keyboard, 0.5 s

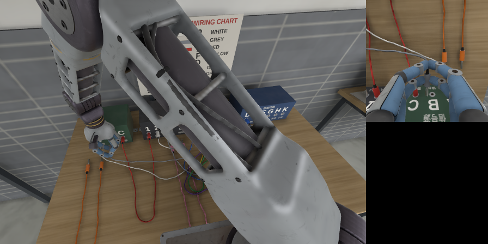R -290 558 370, 2 100 -6, -98 1 -17, 0, tips 18 -2 147, 18 7 147, -18 11 144, -18 -11 144. Base. Head -10 47. Camera 637, 0 73 68, 100 0 0

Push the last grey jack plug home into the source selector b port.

> a13 f25 w7
